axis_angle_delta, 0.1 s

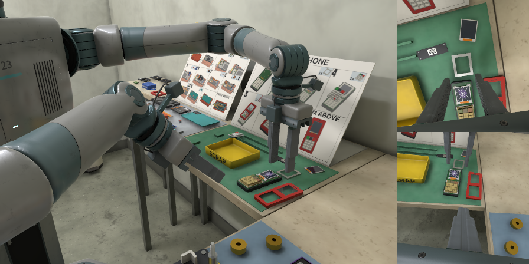R 557 38 88, 46 54 -71, 76 -65 0, 0. L 671 224 41, 0 0 -100, 76 -65 0, 49. Base. Camera 739 -508 422, -35 86 -38, 93 36 -4

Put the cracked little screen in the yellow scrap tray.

right position: 0.0 0.0 0.0
left position: -2.5 -2.2 0.1; rotation: -0.69 0.72 -0.07 0.1; gripper: 4.4
base: 0.0 0.0 0.0
